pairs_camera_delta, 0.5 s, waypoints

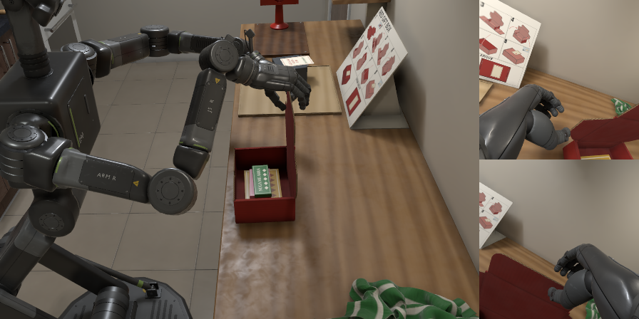R 124 -138 1179, 38 64 67, 92 -32 -23, 30, tips 15 25 125, 21 69 125, 4 69 125, -13 69 122, -28 72 109. L 131 -188 1454, 14 88 -45, -99 9 -15, 30, tips 15 -25 124, 21 -69 125, 4 -70 125, -13 -70 121, -27 -72 109. Base. Camera 1746, -5 -81 -58

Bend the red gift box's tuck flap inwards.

R: position x=+0 y=+16 z=+12 rotation rx=-0.1 ry=+0.0 rz=+0.0 grip=+1 thumb thumb_x=+0 thumb_y=+0 thumb_z=+0 index index_x=+0 index_y=+0 index_z=+0 middle middle_x=+0 middle_y=+1 middle_z=+0 ring ring_x=+0 ring_y=+0 ring_z=+0 little little_x=+0 little_y=+1 little_z=+0 | L: position x=+1 y=+0 z=+0 grip=+1 thumb thumb_x=+0 thumb_y=+0 thumb_z=+0 index index_x=+1 index_y=-1 index_z=+0 middle middle_x=+0 middle_y=+0 middle_z=+0 ring ring_x=+0 ring_y=+0 ring_z=+0 little little_x=+0 little_y=+0 little_z=+0 | base forward=+0 left=+0 turn_left=+0.0
